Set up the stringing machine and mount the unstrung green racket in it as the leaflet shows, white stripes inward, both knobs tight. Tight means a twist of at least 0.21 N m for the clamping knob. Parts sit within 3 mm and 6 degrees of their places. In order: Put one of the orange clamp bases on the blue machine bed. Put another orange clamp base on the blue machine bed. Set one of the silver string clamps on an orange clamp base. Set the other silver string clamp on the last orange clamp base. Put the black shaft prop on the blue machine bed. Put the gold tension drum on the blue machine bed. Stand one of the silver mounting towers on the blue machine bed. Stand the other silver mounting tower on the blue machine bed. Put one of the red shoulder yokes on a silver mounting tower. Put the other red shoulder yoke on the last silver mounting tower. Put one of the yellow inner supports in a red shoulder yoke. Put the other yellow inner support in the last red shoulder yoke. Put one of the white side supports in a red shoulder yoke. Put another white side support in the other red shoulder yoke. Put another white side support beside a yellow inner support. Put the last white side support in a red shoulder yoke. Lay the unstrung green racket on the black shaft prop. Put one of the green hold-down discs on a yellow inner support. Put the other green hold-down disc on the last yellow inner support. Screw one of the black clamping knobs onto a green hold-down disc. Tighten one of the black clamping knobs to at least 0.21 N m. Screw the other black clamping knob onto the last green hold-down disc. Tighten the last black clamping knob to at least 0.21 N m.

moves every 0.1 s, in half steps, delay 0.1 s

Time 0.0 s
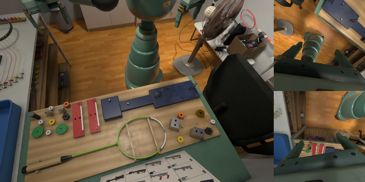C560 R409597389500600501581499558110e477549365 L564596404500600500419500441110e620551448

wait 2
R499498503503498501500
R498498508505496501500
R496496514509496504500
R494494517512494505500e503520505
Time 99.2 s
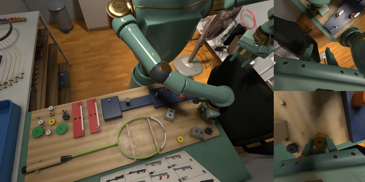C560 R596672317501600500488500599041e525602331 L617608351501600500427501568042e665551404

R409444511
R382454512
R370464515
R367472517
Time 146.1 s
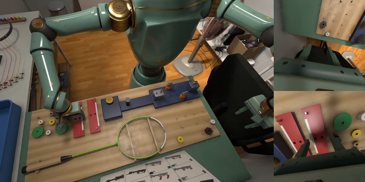C560 R427671305500600500404500470068e409586369 L621636294500600500471500596053e642580363

hold
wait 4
R503510501
R505522501500498500500
R505524501
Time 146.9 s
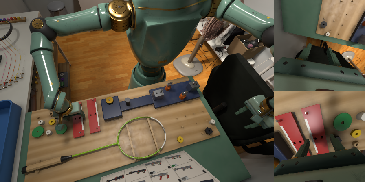C560 R427672305500600500405500470068e409587368 L621636294500600500471500596053e642580363

R503516501
R501508502
R501502502
hold
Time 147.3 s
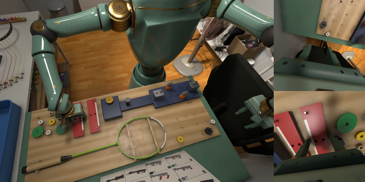C560 R428675305500600500405500470068e410587367 L621636294500600500471500596053e642580363

R500498500498500501460
R500500500500500500460
R500500500500500500460
R501500502500500500490
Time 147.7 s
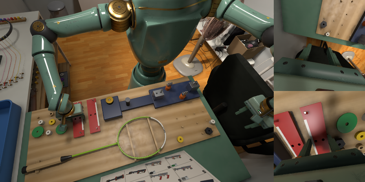C560 R428675305500600500405500470051e410587367 L621636294500600500471500596053e642580363

R501500502500500500490
R500500500500500500490
hold
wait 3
R506476503
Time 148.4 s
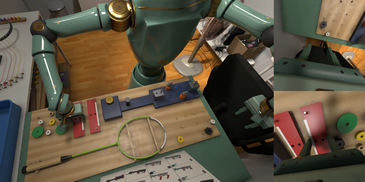C560 R428675305500600500405500470051e410587367 L621636294500600500471500596053e642580363

R517452506
R550436515
R587436526
R611444533
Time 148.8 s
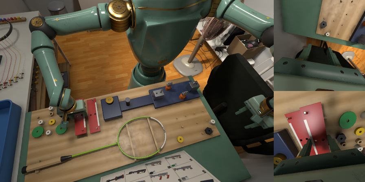C560 R438664308500600499405499470051e408585371 L621635294501600500471500596053e642580363

R620454537
R623462538
R627466540
R629468539
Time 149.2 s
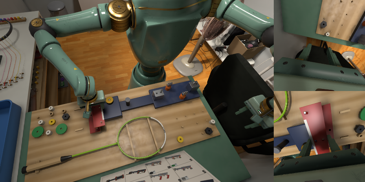C560 R462656316500600499405499470051e410586365 L621636294501600500471500596053e642580363

R629470539
R629470539e546516416
R629470539e561512405
R629470539e577510398
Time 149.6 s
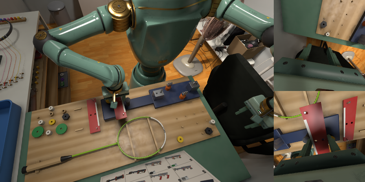C560 R488650324500600499405500470051e420590349 L621635294501600500471500596053e641580363

R630470541e592512396
R629470539e609512400
R630474541e624510406
R629482539
